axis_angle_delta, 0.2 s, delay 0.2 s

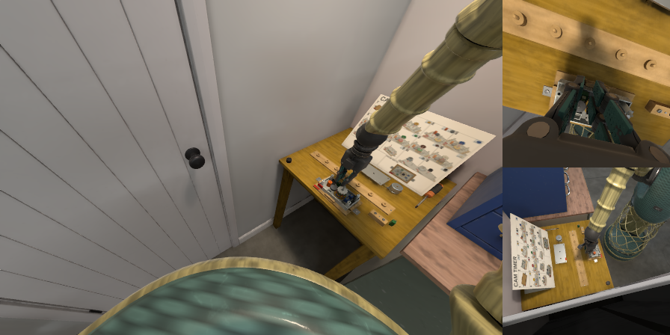R 664 -298 859, 1 0 -100, -74 -68 -1, 18. Camera 130 14 1414, 69 12 -72, 17 -98 0

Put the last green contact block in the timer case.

position: -2.9 -2.8 4.2; rotation: -0.01 0.03 -1.00 14.5; gripper: 1.5
